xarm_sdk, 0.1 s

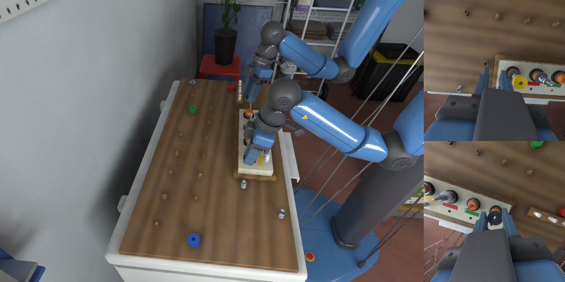R 469 -107 150, 21 12 -97, 49 -87 0, 34. L 466 183 129, 22 -2 -98, -8 -100 0, 25. Base. Camera 541 684 654, 5 -72 -69, -100 -10 2
right.set_servo_cartesian([468.6, -106.7, 150.4, 179.9, -14.2, 29.5])
right.set_gripper_position(304)
left.set_servo_cartesian([466.4, 182.7, 129.2, 179.9, -12.8, -4.5])
left.set_gripper_position(228)
base.move(0.0, 0.0, 0.0)

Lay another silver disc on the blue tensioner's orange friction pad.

right.set_servo_cartesian([460.6, -111.2, 146.1, 180.1, -13.7, 28.0])
right.set_gripper_position(250)
left.set_servo_cartesian([468.1, 204.2, 87.1, 180.1, -10.1, -6.6])
